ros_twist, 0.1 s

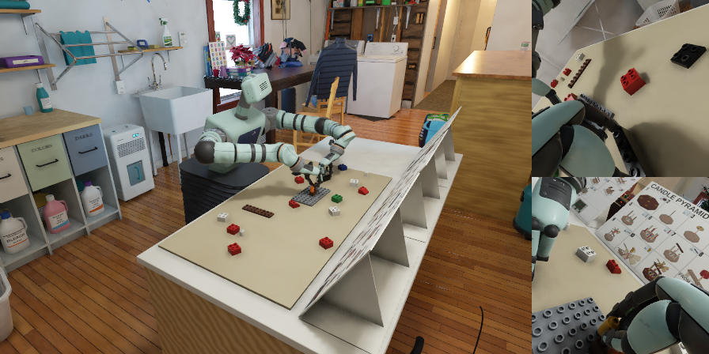R 623 -163 857, 4 28 -96, 91 38 15, 2, tips 14 32 104, 20 53 107, 5 41 102. L 599 -14 829, 0 0 -100, 35 94 0, 39, tips 12 -6 105, 14 -77 107, 5 -38 53. Base. Camera 1157 -1291 1459, -52 75 -41, 83 56 -2

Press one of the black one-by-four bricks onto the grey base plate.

right_twist: {linear: {x: -0.022, y: -0.001, z: 0.080}, angular: {x: 0.02, y: 0.00, z: 0.08}}
right_gripper: {position: 0.000}
right_thumb: {thumb_x: 0.000, thumb_y: 0.000, thumb_z: 0.000}
right_index: {index_x: 0.000, index_y: 0.000, index_z: 0.000}
right_middle: {middle_x: 0.000, middle_y: 0.000, middle_z: 0.000}
left_twist: {linear: {x: 0.000, y: 0.000, z: 0.000}, angular: {x: 0.00, y: 0.00, z: 0.00}}
left_gripper: {position: 0.024}
left_thumb: {thumb_x: 0.000, thumb_y: 0.000, thumb_z: 0.000}
left_index: {index_x: 0.000, index_y: 0.000, index_z: 0.000}
left_middle: {middle_x: 0.000, middle_y: 0.000, middle_z: 0.000}
cmd_vel: {linear: {x: 0.000, y: 0.000}, angular: {z: 0.00}}
